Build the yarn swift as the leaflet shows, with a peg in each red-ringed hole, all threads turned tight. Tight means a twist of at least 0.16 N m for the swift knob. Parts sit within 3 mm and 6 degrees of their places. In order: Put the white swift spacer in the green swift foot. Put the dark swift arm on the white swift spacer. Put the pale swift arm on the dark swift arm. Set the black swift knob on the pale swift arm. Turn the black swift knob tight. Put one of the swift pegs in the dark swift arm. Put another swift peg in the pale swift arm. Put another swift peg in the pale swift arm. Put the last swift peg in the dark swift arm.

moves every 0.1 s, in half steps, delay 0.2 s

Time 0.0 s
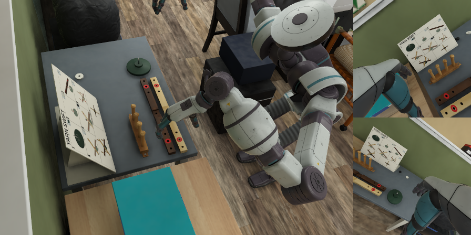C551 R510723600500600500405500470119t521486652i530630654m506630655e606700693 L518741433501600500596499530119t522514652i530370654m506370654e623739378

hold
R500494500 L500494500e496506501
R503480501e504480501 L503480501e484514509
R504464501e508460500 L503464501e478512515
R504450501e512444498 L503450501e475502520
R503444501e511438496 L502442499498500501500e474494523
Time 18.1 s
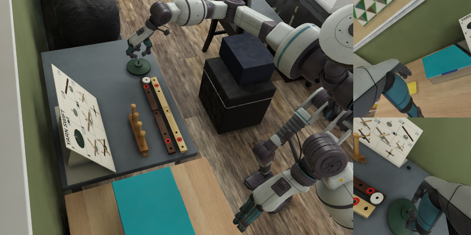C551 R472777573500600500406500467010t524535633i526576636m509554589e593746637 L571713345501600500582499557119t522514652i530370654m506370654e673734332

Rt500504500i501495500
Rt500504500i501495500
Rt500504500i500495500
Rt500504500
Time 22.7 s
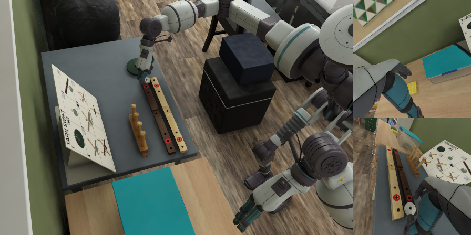C551 R482788546500600500468500405032t524522636i524595638m509554593e581733632 L571713345501600500582499557119t522514652i530370654m506370654e673735332

R500512500
R500512500
R500510500
R500510500
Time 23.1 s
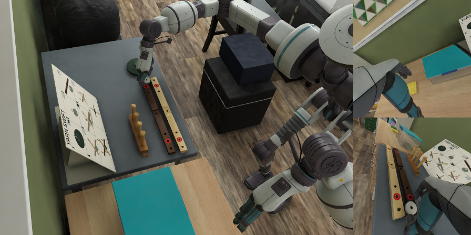C551 R482791546500600500468500405032t524522636i524595638m509554593e580732632 L571713345501600500582499557119t522514652i530370654m506370654e673735332

R500510500
R500510500
R500500500i500500501
hold
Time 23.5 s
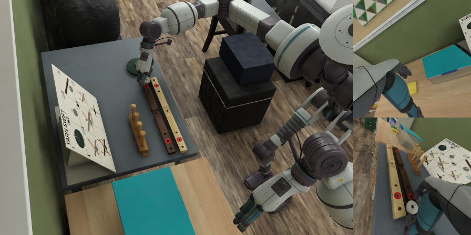C551 R482792545500600500468500405032t524522636i524594637m509554593e580732632 L572713345501600500582499557119t522514652i530370654m506370654e673735332

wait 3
Ri500500501
R501502502t500503497i500497497
Rt500505497i501495497
hold
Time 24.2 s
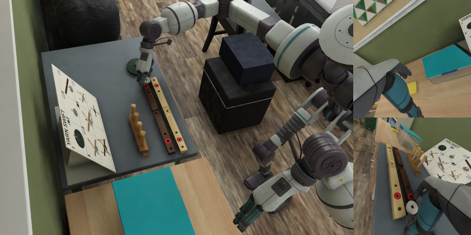C551 R482792545500600500468500405032t524522636i524594638m509554593e580732632 L571713345501600500582499557119t522514652i530370654m506370654e673735332

Ri500497499
Ri500495500
Rt500502500
Rt500504500i500495500
